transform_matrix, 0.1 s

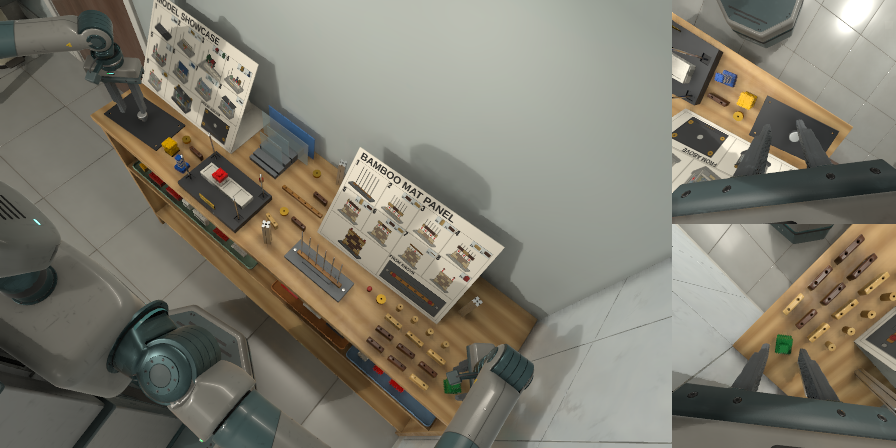R 369 -748 78, 1 0 -100, 88 47 1, 52. L 560 387 136, -1 0 -100, -50 87 0, 44. Base. Camera 73 -467 1141, 42 15 -89, 50 -86 9
right matrix: -0.468 0.884 0.006 0.369 0.884 0.468 0.002 -0.748 -0.001 0.006 -1.000 0.078; gripper: 0.052
left matrix: -0.866 -0.499 -0.005 0.560 -0.499 0.866 -0.003 0.387 0.006 0.000 -1.000 0.136; gripper: 0.044
base: 0.000 0.000 0.000

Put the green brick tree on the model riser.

right matrix: -0.480 0.878 0.005 0.368 0.878 0.480 0.003 -0.748 0.000 0.006 -1.000 0.056
left matrix: -0.866 -0.500 -0.005 0.560 -0.500 0.866 -0.003 0.387 0.006 0.000 -1.000 0.136
